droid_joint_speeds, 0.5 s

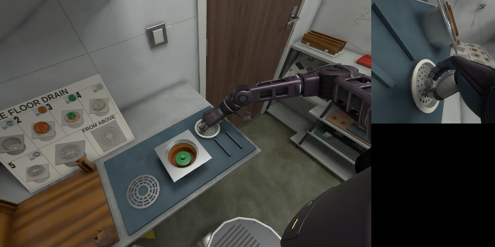R joints 59 53 -82 97 89 -32 -59, 508 -131 929, 38 4 -92, 9 99 8, 26, tips 13 20 104, 20 59 105, 5 59 105, -8 34 56, -18 33 50. Torso joints 761. Base. Camera 182 183 1512, 54 -34 -77, -61 -78 -9

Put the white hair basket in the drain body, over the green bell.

[0.00, 0.00, 0.00, 0.00, 0.00, 0.00, 0.00, 0.87, 0.000, 0.017, 0.000, 0.000, -0.015, 0.000, 0.000, -0.019, 0.000, 0.000, 0.000, 0.000, 0.000, 0.000, 0.000, 0.000, 0.000, 0.000, 0.000]
